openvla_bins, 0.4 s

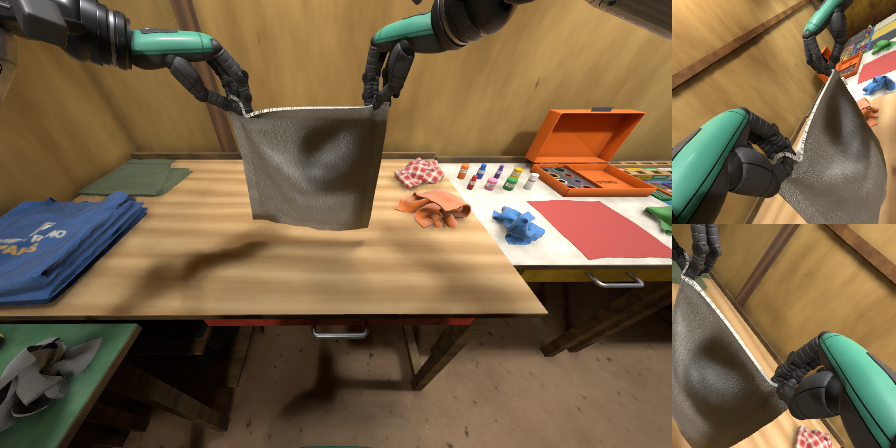R 66 -198 371, -18 51 84, -49 -79 37, 0, tips 14 50 120, 23 54 126, 4 57 126, -12 49 122, -28 51 109. L -162 -191 372, 38 48 79, -72 69 -7, 0, tips 16 -48 120, 22 -59 125, 4 -58 124, -12 -54 121, -27 -56 109. Base. Head 0 32. Camera 1261, 0 -75 -66

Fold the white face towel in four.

128 130 126 128 128 128 0 128 128 128 128 128 128 128 128 128 128 128 128 128 128 128 128 130 126 128 128 128 0 128 128 128 128 128 128 128 128 128 128 128 128 128 128 128 128 128 128 128 128
